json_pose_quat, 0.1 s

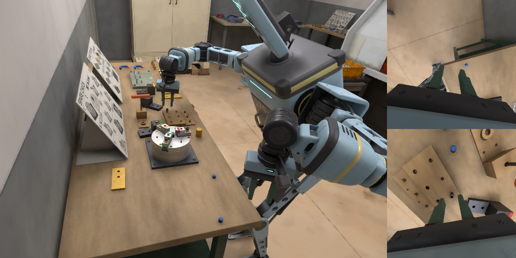R 466 -345 68, 0 0 -100, 96 -30 0, 31. L 383 428 182, 0 0 -100, 87 -49 0, 36. Base. Camera 714 813 661, -28 -80 -53, -96 28 8
{"right": {"position": [0.466, -0.345, 0.068], "rotation": [0.002, 0.805, 0.593, 0.001], "gripper": 0.031}, "left": {"position": [0.383, 0.428, 0.182], "rotation": [0.000, -0.864, -0.503, 0.003], "gripper": 0.036}, "base": [0.000, 0.000, 0.000]}

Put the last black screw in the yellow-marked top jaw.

{"right": {"position": [0.466, -0.345, 0.064], "rotation": [0.003, 0.805, 0.593, 0.001]}}
